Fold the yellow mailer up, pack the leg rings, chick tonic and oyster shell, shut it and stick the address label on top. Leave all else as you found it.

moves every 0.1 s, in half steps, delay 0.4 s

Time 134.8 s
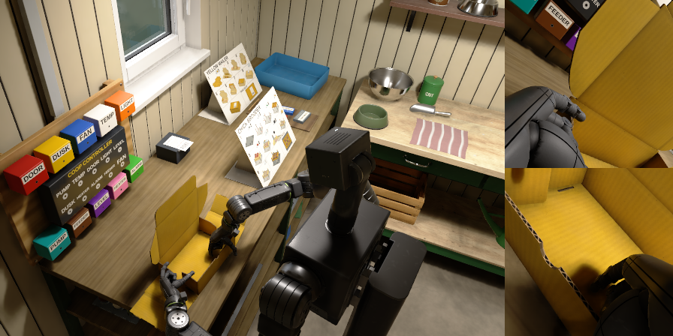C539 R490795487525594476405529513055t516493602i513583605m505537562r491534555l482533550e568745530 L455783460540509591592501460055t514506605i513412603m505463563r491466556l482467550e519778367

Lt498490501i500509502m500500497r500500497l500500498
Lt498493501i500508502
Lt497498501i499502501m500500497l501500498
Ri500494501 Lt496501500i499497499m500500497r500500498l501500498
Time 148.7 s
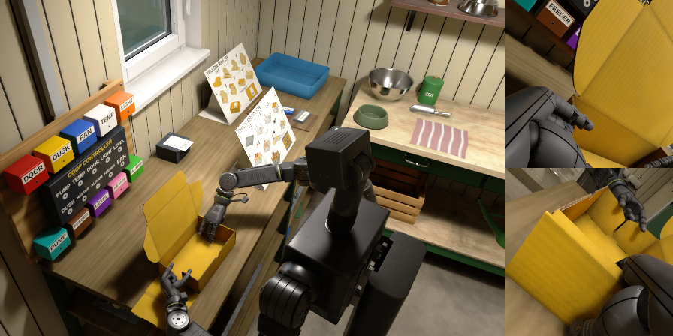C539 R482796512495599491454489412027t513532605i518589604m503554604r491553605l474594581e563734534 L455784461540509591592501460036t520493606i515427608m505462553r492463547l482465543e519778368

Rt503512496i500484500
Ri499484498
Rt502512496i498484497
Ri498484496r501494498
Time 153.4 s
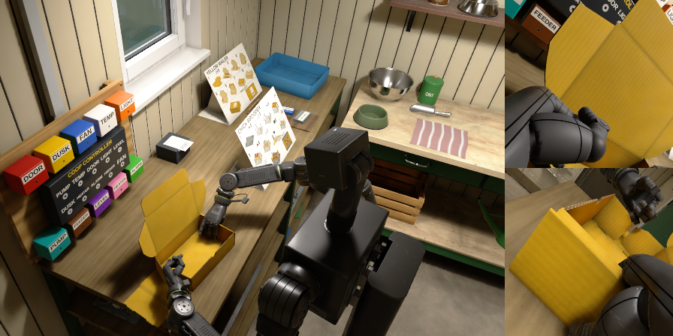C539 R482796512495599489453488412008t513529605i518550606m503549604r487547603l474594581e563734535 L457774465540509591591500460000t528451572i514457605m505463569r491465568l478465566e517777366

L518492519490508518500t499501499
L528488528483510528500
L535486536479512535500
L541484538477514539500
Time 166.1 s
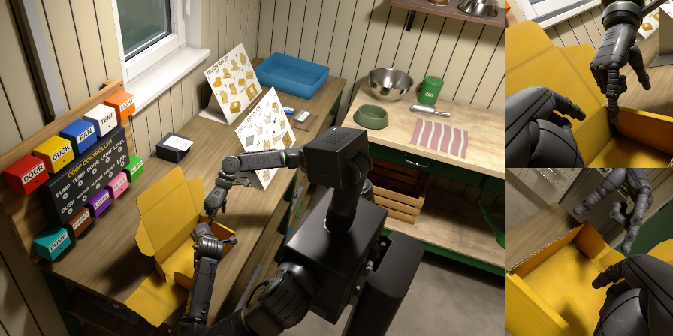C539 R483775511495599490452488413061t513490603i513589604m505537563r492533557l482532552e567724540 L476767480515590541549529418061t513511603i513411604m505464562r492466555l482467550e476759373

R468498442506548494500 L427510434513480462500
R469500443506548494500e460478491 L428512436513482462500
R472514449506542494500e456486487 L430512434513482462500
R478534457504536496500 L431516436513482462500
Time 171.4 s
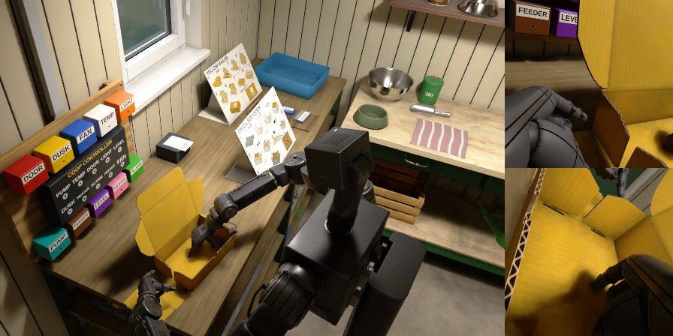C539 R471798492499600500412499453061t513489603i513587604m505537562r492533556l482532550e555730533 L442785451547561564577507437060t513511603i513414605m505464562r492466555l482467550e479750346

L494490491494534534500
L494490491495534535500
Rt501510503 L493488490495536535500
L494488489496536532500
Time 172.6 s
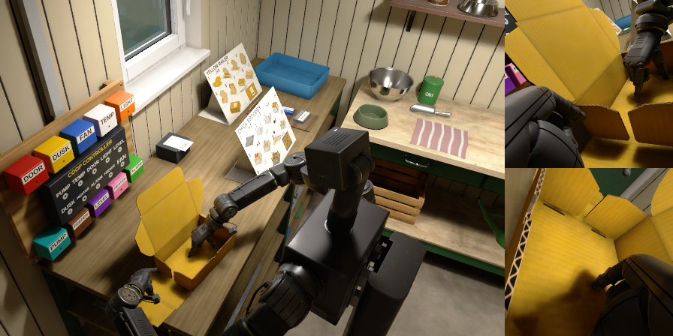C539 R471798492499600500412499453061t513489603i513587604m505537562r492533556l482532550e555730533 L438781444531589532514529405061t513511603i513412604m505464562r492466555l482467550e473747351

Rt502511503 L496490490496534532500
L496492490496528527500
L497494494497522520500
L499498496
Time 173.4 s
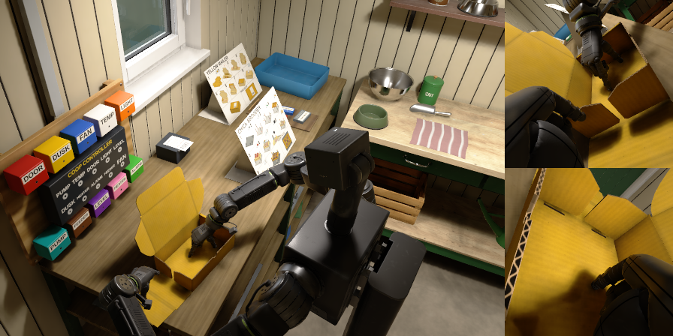C539 R471798493499600500412499453061t513489603i513587604m505537562r492533556l482532550e555730533 L436778440507598520470521407061t513511603i513412604m505464562r492466555l482467550e469743353

hold
hold
Rt502512503
hold
hold
hold
Rt501512503
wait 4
Ri500488502
Rt501511503
Rt501510503
R504518501i501488503
hold
hold
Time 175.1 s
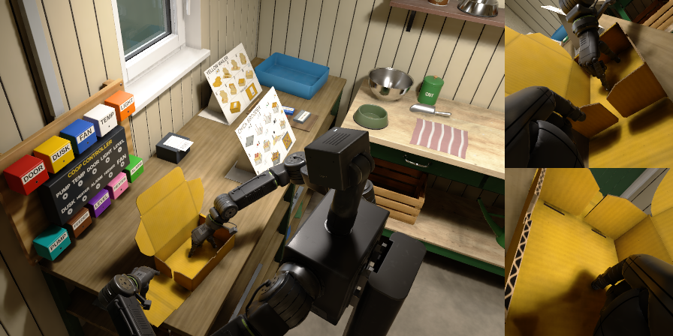C539 R471798492499600500412499453061t513489603i513587604m505537562r492533556l482532550e555730533 L436778440507598520469521407061t513511603i513412604m505464562r492466555l482467550e469743353

L496514493t500491500i500506501
Rt502510503 L489532483t500486496i500511496
L478558469t500484489i500512492e507506496
L471574459t499488488i500509489
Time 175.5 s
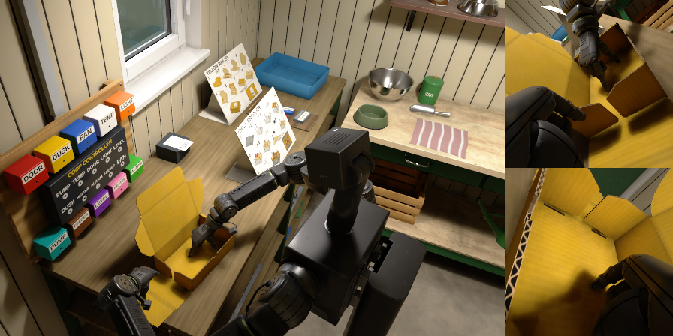C539 R471798492499600500412499453060t512489603i513587604m505537562r492533556l482532550e555730533 L436778440507598520469521407061t513511603i513412604m505464562r492466555l482467550e469743353

L473580464t500496493i500504491
L483574474t500498496i500503494
L493558490t500497500i500502500
L497540497t500490498i501509499m500500498r500500498l500500498
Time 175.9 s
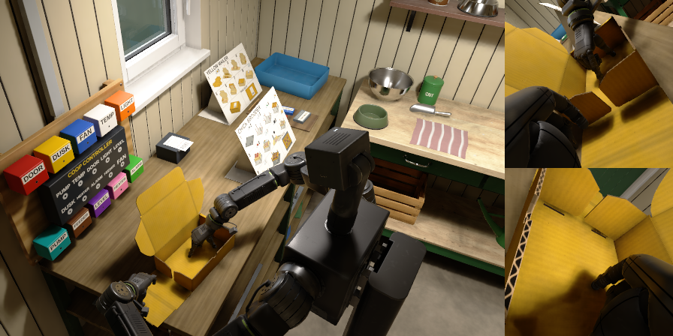C539 R471798492499600500412499453060t513489603i513587604m505537562r492533556l482532550e555730533 L434784436507598520469521408038t513495597i513426600m505464562r492466555l482467550e469744353

L501522501t500497500i500503499m500499500r500499500l501500500
Lt500495499i501507497m500500498r500500498l500500499
Lt500505500i500496498m500500501r500500501l500500501
hold
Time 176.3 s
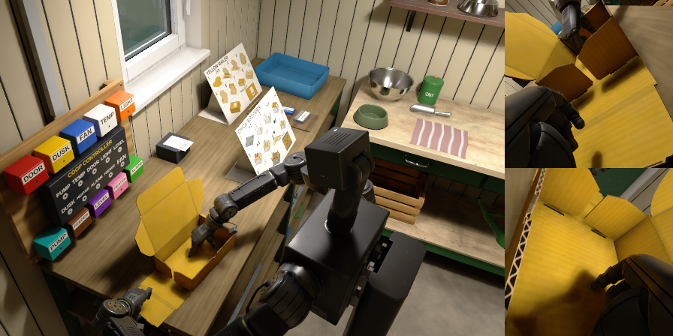C539 R471798492499600500412499453060t513489603i513587604m505537562r492533556l482532550e555730533 L431796432507598520469522408031t513490592i513430594m505464562r492466555l482467550e471747354

L500500500i499495500
hold
hold
hold
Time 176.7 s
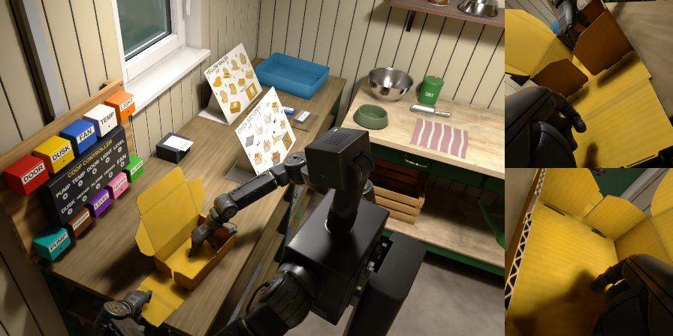C539 R471798492499600500412499453060t513489603i513587604m505537562r492533556l482532550e555730533 L431798432507598520469521407026t513487591i513434591m505463561r492466555l482467549e471748354

hold
hold
hold
hold
hold
hold
Rt501511503
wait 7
Rt502510502
hold
hold
Ri501488503 L500504503
L500510503
Rt501511503 L501516501
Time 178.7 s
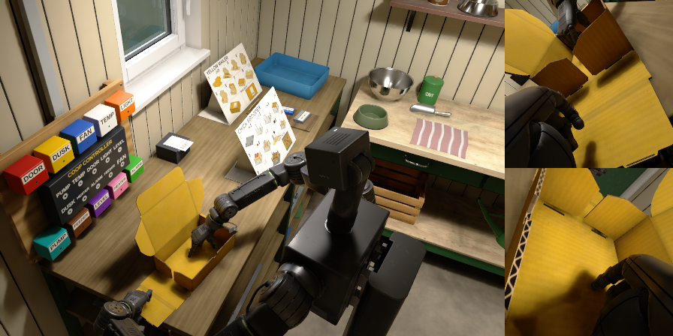C539 R471798492499600500412499453060t513489603i513587604m505537562r492533556l482532550e555730533 L431798432507598520469521407031t513491591i513431592m505463562r492466555l482467550e471748354

L504516504
L507510510
L510504516
Ri501489502 L513502518
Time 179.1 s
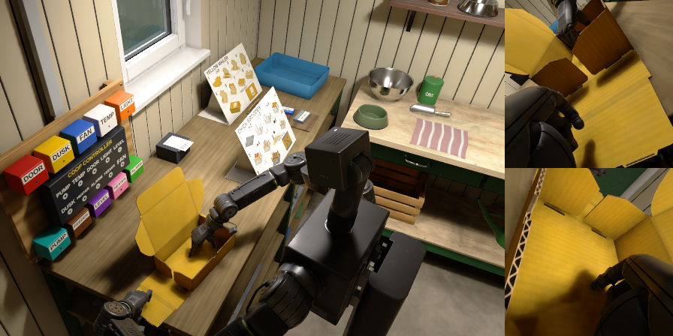C539 R471798493499600500412499453061t513489603i513587604m505537562r492533556l482532550e555730533 L431798432507598520469521407031t513491591i513431592m505463562r492466555l482467550e471748355

Rt501512503 L511498517
L510492513t499500500
L508484511
Rt502512503 L507478513t500498499
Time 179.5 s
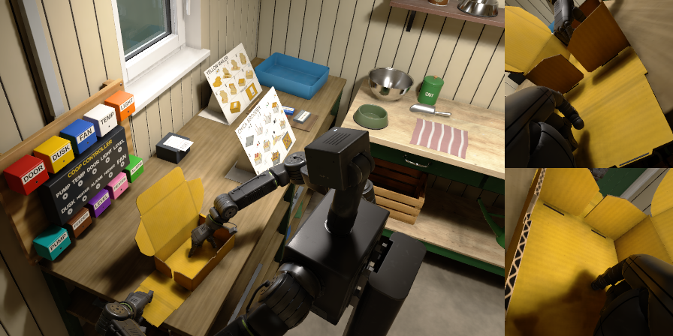C539 R471798492499600500412499453061t513489603i513587605m505537562r492533556l482532550e555730533 L431800433507598520469521407031t513491591i513431592m505463562r492466555l482467550e472749356

L507472513t501497499
Rt502513503 L510466516t501495498
L514462520t502495498
L515460524t502494498
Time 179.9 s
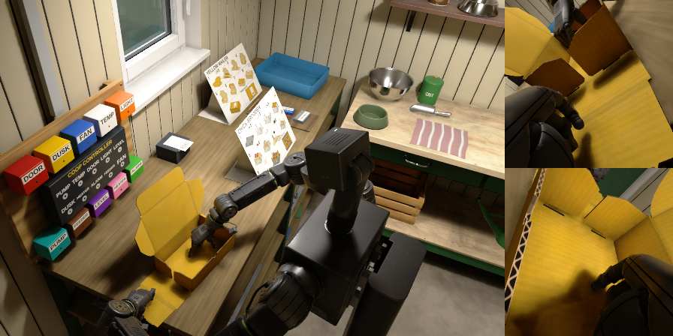C539 R471798492499600500412499453061t512489603i513586604m505537562r492533556l482532550e555730533 L433799435507598520469521407034t511493592i513431592m505463562r492466555l482467550e472749356

Rt502512503 L518462530
Ri502489503 L521464533t503494498
Rt502511503 L524468536t503494498
Rt502510503 L525474537
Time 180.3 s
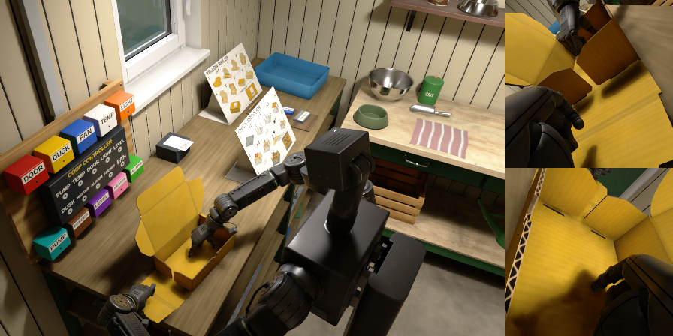C539 R471798492499600500412499453061t512489603i512586604m505537562r492533556l482532550e555730533 L433794436506598520469521407034t511494592i513431592m505463562r492466555l482467550e471748354

Rt502509502 L517484526
L499502499
L480516472t501500500
L471526456t500502500
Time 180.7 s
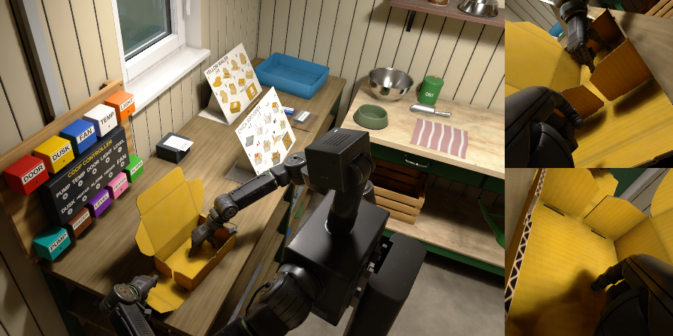C539 R471798492499600500412499453061t512489603i512586605m505537562r492533556l482532550e555730533 L435787439506598519468520407031t512491591i513431592m505463562r492466555l482467550e470746354

L472536457
Rt501508502 L476548464t499503500
L482552473t499503500
L486546480
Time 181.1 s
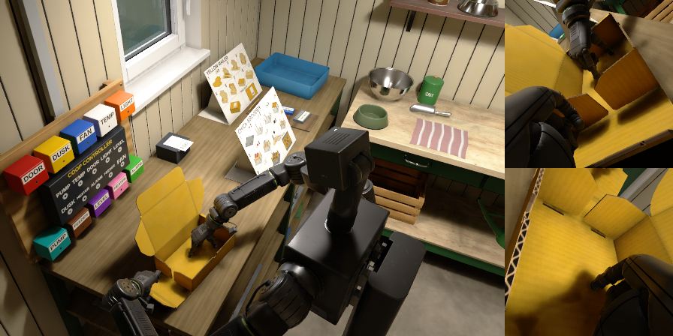C539 R471798493499600500412499453061t513489603i514587605m505537562r492533556l482532550e555730533 L436786440507598520468521407027t514486590i513431592m505463562r492466555l482467550e470746354

L493532487
Rt501507502 L496518493t499501500
hold
hold
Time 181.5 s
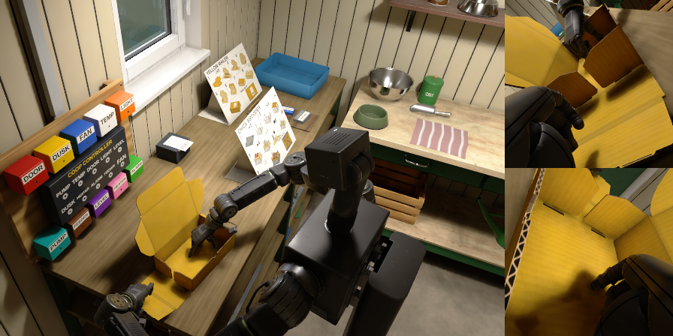C539 R471798493499600500412499453061t513489603i513587605m505537562r492533556l482532550e555730533 L432793434507598520468521408030t513489590i513431592m505463562r492466555l482467550e471747354

Ri501489502
Rt500507501
hold
Rt500507501
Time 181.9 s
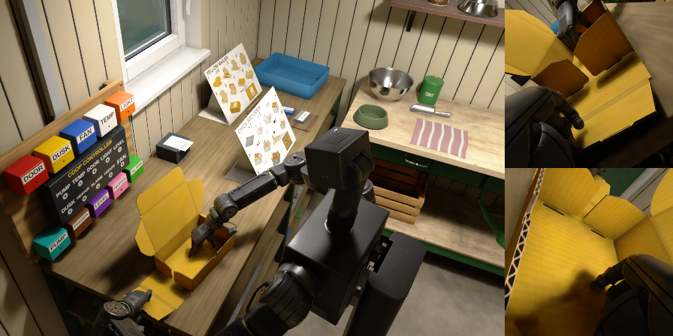C539 R471798493499600500412499453061t513488603i513587605m505537562r492533556l482532550e555730533 L430797432507598520469521407031t513490591i513431592m505463562r492466555l482467550e472748354

Rt500506501
Rt500505501
hold
hold
Rt500505501
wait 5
Ri500488503
hold
hold
hold
hold
Ri501489502 L508498514
L517498526e497498503
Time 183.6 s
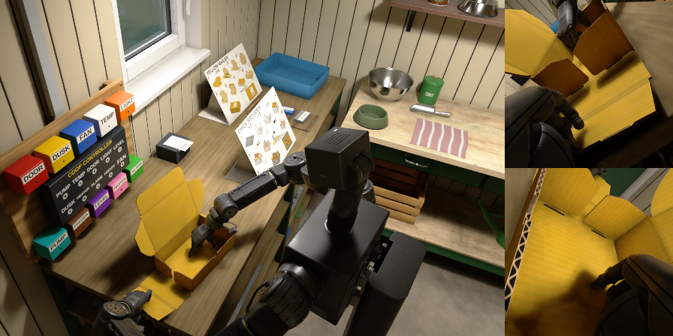C539 R471798492499600500412499453061t512488602i512587604m505537562r492533556l482532550e555730533 L430797432507598520469521407031t512491591i513431592m505463562r492466555l482467550e472748354

L522496534
L524490533
L518476527
L517460523
L515446524
L518438527
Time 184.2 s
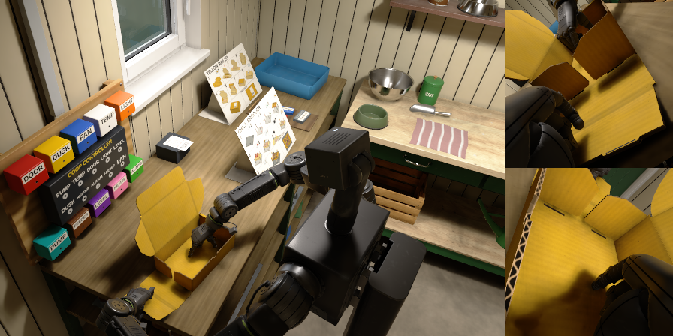C539 R471798492499600500412499453061t512488602i513587604m505537562r492533556l482532550e555730533 L432797435507598520469521407031t512491591i513431592m505463562r492466555l482467550e471748355

L521436533t501500500
L525436540
L531436548
L538438555
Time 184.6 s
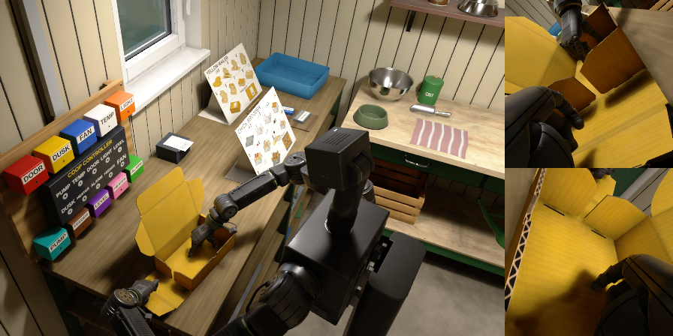C539 R471798492499600500412499453061t512488602i513587604m505537562r492533556l482532550e555730533 L435792439507598520469521407031t512491591i513431592m505463562r492466555l482467550e471747355

L543444564
Ri502488503 L548454571
L549464575
L552474578
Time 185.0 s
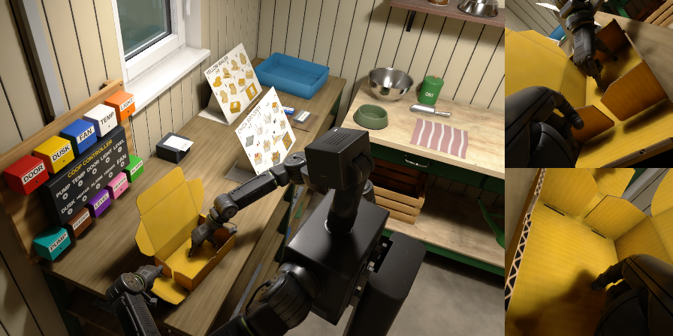C539 R471798492499600500412499453061t512488602i513587604m505537562r492533556l482532550e555730533 L439781445507598520469521407032t513491591i513431592m505463562r492466555l482467550e469745356

L552488575
L549498572t499500500
L546508570
L538512558
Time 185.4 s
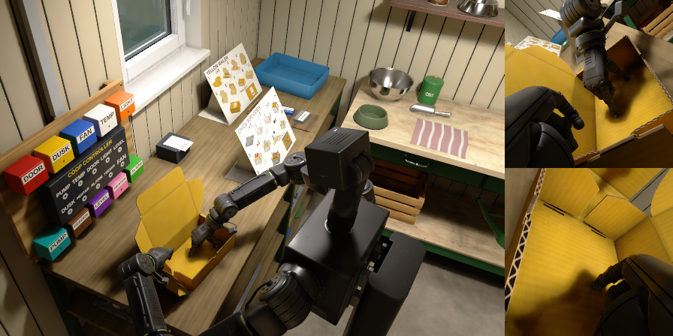C539 R471798492499600500412499453061t513488602i513587604m505537562r492533556l482532550e555730533 L447772456507598520468521407032t513491591i513431592m505463562r492466555l482467550e466745362

L510504516
L479492467
L454486430
Ri501488502 L444492415
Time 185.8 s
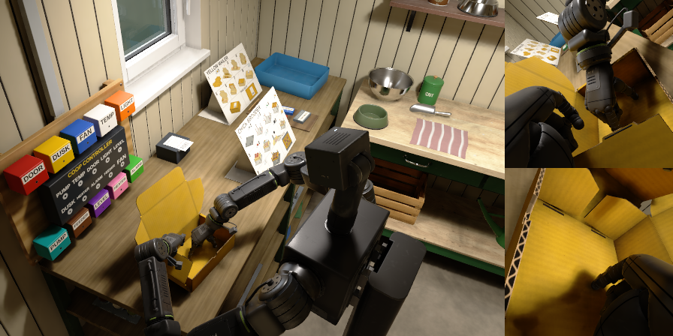C539 R471798493499600500412499453061t513488602i513587604m505537562r492533556l482532550e555730533 L455771468507598519468521407032t513491591i513431592m505463562r492466555l482467550e466747371

Ri500488502 L440502410
L438508412t501500500
L438506409
Ri501488503 L440502408
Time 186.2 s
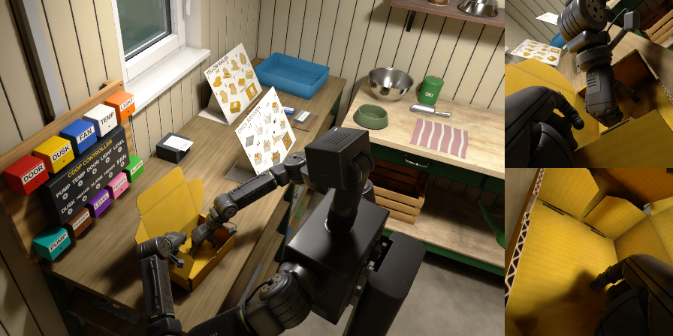C539 R471798493499600500412499453061t513489602i513587604m505537562r492533556l482532550e555730533 L454770467507598520469521407032t512491591i513431592m505463562r492466555l482467550e466747369

L443498402500498500500e506468438
L444496398500494500500
L448494394503492500500
L453494392503490500500
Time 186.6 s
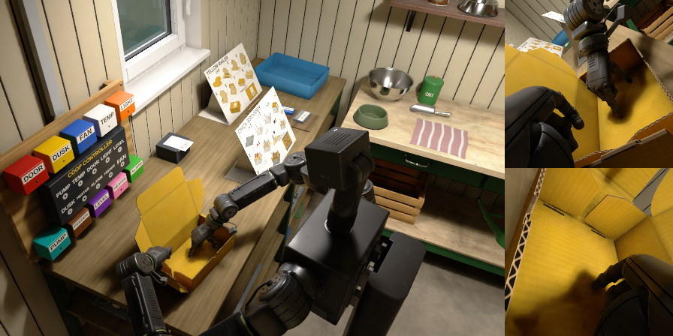C539 R471798492499600500412499453061t513488602i513587604m505537562r492533556l482532550e555730533 L444771452507598520469521407032t513491591i513431592m505463562r492466555l482467550e466744359

Rt500505500 L462494411501490499500
L472496432501492499500
L485498462
Rt500506502
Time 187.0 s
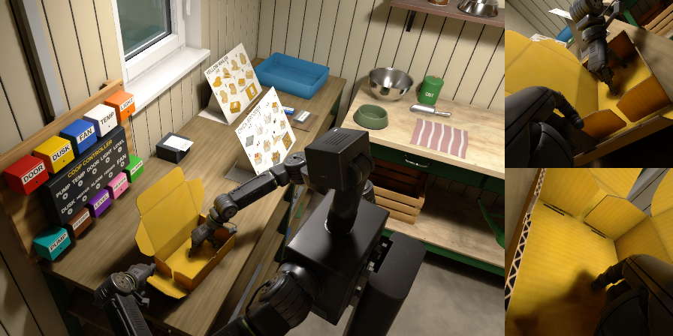C539 R471798492499600500412499453061t513488602i513587604m505537562r492533556l482532550e555730533 L434770434506598521471522407032t513491591i513431592m505463562r492466555l482467550e468738347

hold
hold
Rt500505500
hold
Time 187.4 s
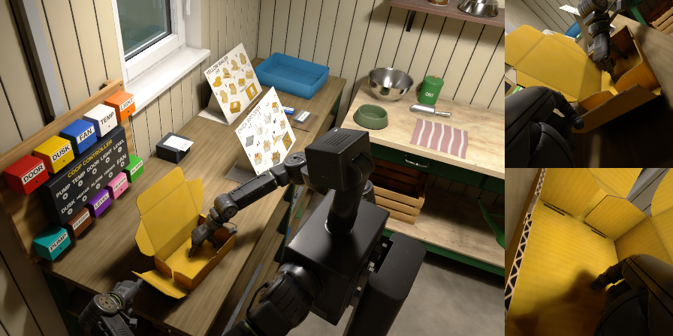C539 R471798492499600500412499453061t512488602i513587604m505537562r492533556l482532550e555730533 L428769421506597523476524406032t513491591i513431592m505463562r492466555l482467550e471734340

hold
hold
hold
hold
